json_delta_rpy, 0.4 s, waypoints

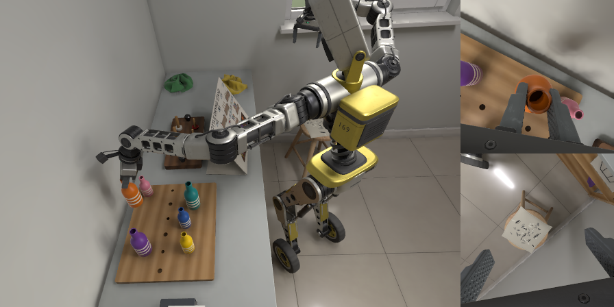R 498 -239 362, 0 0 -100, 88 47 0, 110. L 231 803 244, 11 39 -92, 97 -26 1, 24. Base. Camera -495 751 1003, 61 -32 -73, -51 -86 -5

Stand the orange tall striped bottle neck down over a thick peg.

{"right": {"position": {"x": 0.4, "y": -0.2, "z": 0.0}, "rotation": {"roll": -0.1, "pitch": 0.0, "yaw": -47.6}}, "left": {"position": {"x": 20.5, "y": -33.3, "z": 77.2}, "rotation": {"roll": -4.2, "pitch": -3.5, "yaw": -3.2}, "grip": 0.00}}
